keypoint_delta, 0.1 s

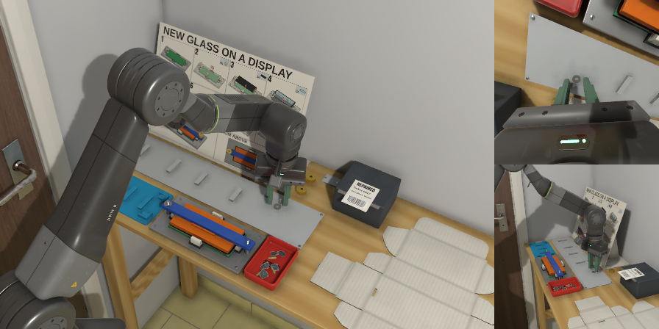R 95 1024 947, 0 100 0, -99 0 11, 25. Camera 1051, 2 69 72, 100 -2 0

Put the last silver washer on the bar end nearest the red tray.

R500512500
